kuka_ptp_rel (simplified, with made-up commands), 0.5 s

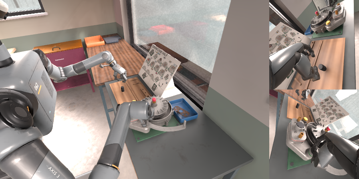R joints 24 45 -43 118 45 -61 7, 511 -76 100, 1 0 -100, 63 78 1, 0, tips 17 36 103, 24 49 102, 6 44 68, -13 42 61. L joints 0 47 6 105 70 -76 -36, 506 383 104, -1 1 -100, -72 70 1, 20, tips 17 -21 107, 26 -71 109, 6 -44 75, -13 -40 67. Torso joints 761. Base. Camera 313 -574 702, 24 78 -58, 94 -35 -8

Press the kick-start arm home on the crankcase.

R: PTP_REL {A1 0.20, A2 0.86, A3 0.86, A4 1.91, A5 0.63, A6 -1.29, A7 0.71}
R: GRIP(1.6)
R: SET_thumb({thumb_x 0.0, thumb_y -3.9, thumb_z 0.5})
R: SET_index({index_x 1.0, index_y 5.2, index_z 1.5})
R: SET_middle({middle_x 0.0, middle_y 0.0, middle_z 4.0})
R: SET_ring({ring_x -0.1, ring_y -0.6, ring_z 3.1})
L: PTP_REL {A1 -0.42, A2 0.00, A3 0.20, A4 0.71, A5 -0.08, A6 0.01, A7 0.28}
SET_base({forward 0.1, left 0.0, turn_left 0.09})
